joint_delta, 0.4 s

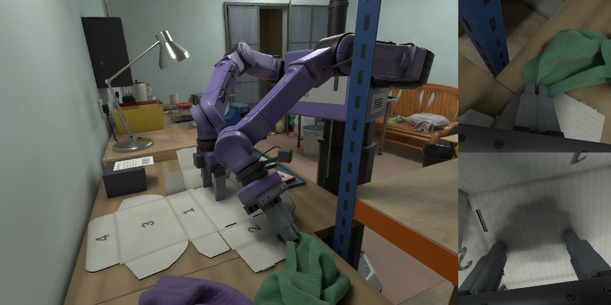R joints 107 -10 32 51 -12 -72 67, 603 -15 15, 1 0 -100, 19 98 0, 81. L joints 105 -14 1 51 -11 -90 -25, 607 258 23, -10 67 -74, 99 16 1, 3. Torso joints 727. Base. Camera 933 506 340, -57 -75 -33, -78 62 -6

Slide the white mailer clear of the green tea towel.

R481498497490497507493499 L539518518532508520473502 T499 B500500499
